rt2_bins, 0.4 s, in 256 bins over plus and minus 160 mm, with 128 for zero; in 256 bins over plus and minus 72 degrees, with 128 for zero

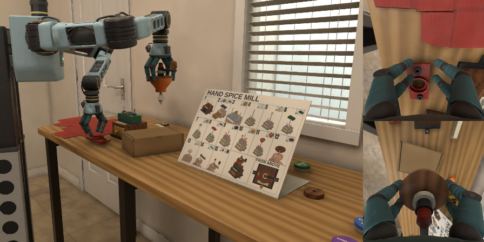R 490 -157 302, 0 0 -100, 92 39 0, 76, tips 19 -45 131, 19 47 131, -19 47 131, -19 -45 131. L 238 93 44, 0 0 -100, 89 45 0, 39, tips 19 28 132, 19 -27 131, -19 -27 131, -19 27 131. Base. Camera 148 -1403 406, 32 92 -21, 95 -33 1

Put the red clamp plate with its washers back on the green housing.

0 128 128 128 128 128 128 115 128 128 128 128 128 128 128 128 128 128 128 128 128 128 125 128 128 128 164 128 128 127 128 128 128 128 128 128 128 128 128 128 128 128
